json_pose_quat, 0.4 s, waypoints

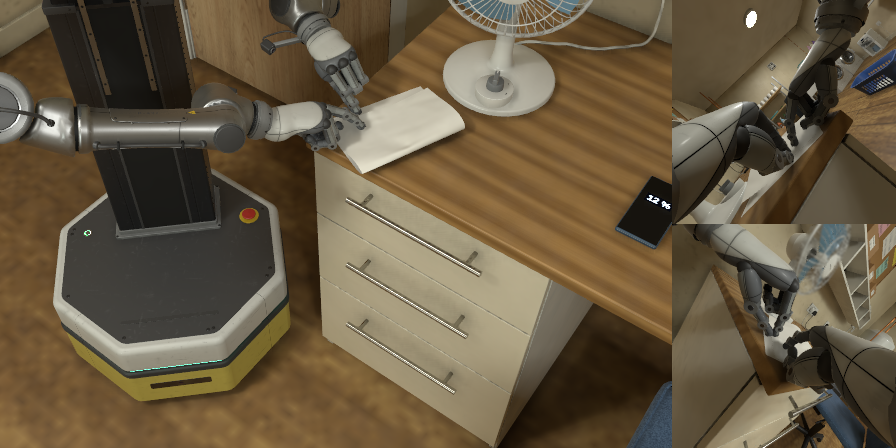R 184 366 730, -1 44 -90, -6 90 44, 0, tips 27 86 101, 31 119 130, 5 44 70, -11 41 64. L 121 423 767, 49 41 -77, -79 -17 -59, 0, tips 18 -48 133, 18 -59 136, 7 -48 69, -11 -46 61. Camera 1208 252 1764, -63 8 -77, 13 99 -1
{"right": {"position": [0.184, 0.366, 0.730], "rotation": [0.003, -0.031, 0.974, 0.224], "gripper": 0.000, "thumb": [0.027, 0.086, 0.101], "index": [0.031, 0.119, 0.130], "middle": [0.005, 0.044, 0.070], "ring": [-0.011, 0.041, 0.064]}, "left": {"position": [0.121, 0.423, 0.767], "rotation": [0.330, -0.759, 0.556, -0.083], "gripper": 0.000, "thumb": [0.018, -0.048, 0.133], "index": [0.018, -0.059, 0.136], "middle": [0.007, -0.048, 0.069], "ring": [-0.011, -0.046, 0.061]}}

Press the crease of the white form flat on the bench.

{"right": {"position": [0.184, 0.366, 0.729], "rotation": [0.004, -0.031, 0.974, 0.223], "thumb": [0.027, 0.084, 0.103], "index": [0.031, 0.118, 0.131], "middle": [0.006, 0.043, 0.070], "ring": [-0.011, 0.040, 0.064]}, "left": {"position": [0.113, 0.419, 0.775], "rotation": [0.328, -0.759, 0.556, -0.083], "thumb": [0.017, -0.043, 0.134], "index": [0.018, -0.059, 0.135], "middle": [0.007, -0.046, 0.076], "ring": [-0.011, -0.044, 0.069]}}
